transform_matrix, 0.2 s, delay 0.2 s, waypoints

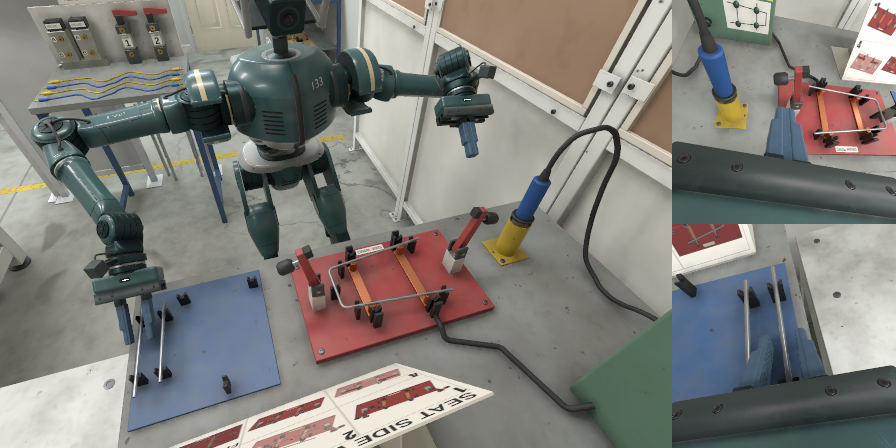R 510 -452 29, 77 -7 -63, -9 -100 1, 27. L 473 282 234, 80 -20 -57, -24 -97 0, 0. Base. Camera 940 -232 635, -65 28 -70, 39 92 0
right matrix: 0.629 -0.085 0.773 0.510 -0.048 -0.996 -0.071 -0.452 0.776 0.008 -0.630 0.029; gripper: 0.027
left matrix: 0.552 -0.240 0.798 0.473 -0.134 -0.971 -0.199 0.282 0.823 0.003 -0.568 0.234; gripper: 0.000
base: 0.000 0.000 0.000

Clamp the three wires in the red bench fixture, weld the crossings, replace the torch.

right matrix: 0.627 -0.087 0.774 0.510 -0.049 -0.996 -0.073 -0.452 0.778 0.008 -0.629 0.028; gripper: 0.000
left matrix: 0.552 -0.240 0.798 0.474 -0.134 -0.971 -0.199 0.282 0.823 0.003 -0.568 0.235; gripper: 0.001
base: -0.001 0.000 0.000
